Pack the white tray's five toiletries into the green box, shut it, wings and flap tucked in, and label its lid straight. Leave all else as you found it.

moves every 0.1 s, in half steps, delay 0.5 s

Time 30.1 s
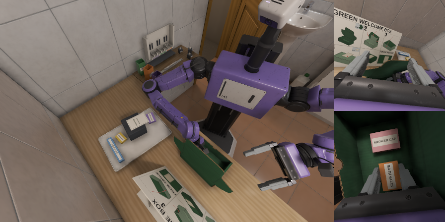C556 R538705313529591470428500431045e474661398 L563623279409536480466463586094e688592324

hold
R496474506e498496505
R488446513
R475414526500504500500
R461398540502510499500
R443404559502522499500
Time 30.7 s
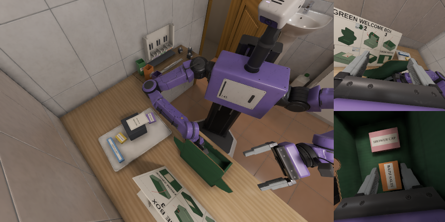C556 R538705313529591470428500431054e474661398 L563624279409536480466463586094e688592324

R427418575504532499500
R415440588506542500500
R408456593506546500500
R403468590506548500500
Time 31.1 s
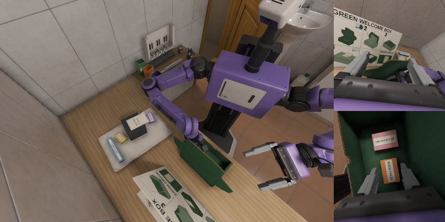C556 R535694316528591469426500432054e472657402 L563624278409536480466463586094e688592324

R398474584506550500500
R394480572508550499500
R390484561508550499504
R383490547508550499500
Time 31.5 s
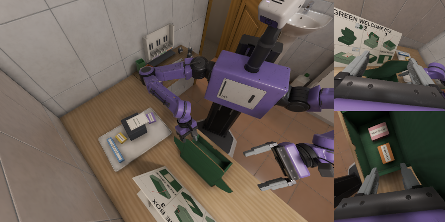C556 R522682329522591465414501449054e468649419 L563624279409536480466463586094e688592324

R377496536506550500504
R372502523507550502500
R368508512507550502504
R367512502507550502500
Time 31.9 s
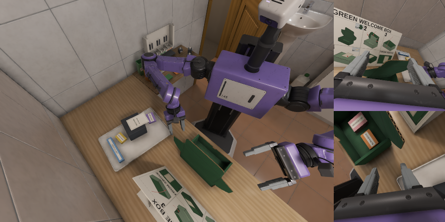C556 R505678342512592464403503475058e471642440 L563623279409536480466463586094e688592324

R362514495506550500504
R361516491506550500500
R360518489507550502504
R360518489507550502500
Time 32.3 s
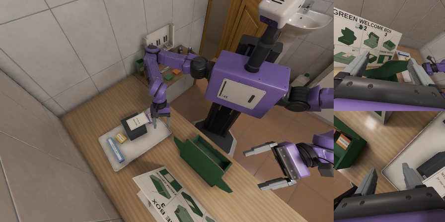C556 R484678346502594465400504504066e474639448 L563623279409536480466463586094e688592324

R362518488507550502504e484524450 Le498500501
R362518488505550502500
R366526489505548502500
R384542491505542502500
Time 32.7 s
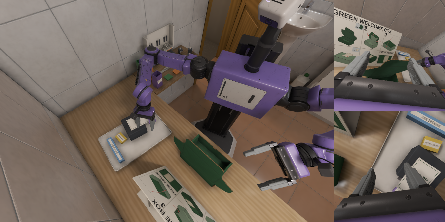C556 R461680345493595469405504532074e473640445 L563623279409536479466463586094e688592324

R410560492504532501500
R445568496503520501500
R474562499501510502503
R493542498
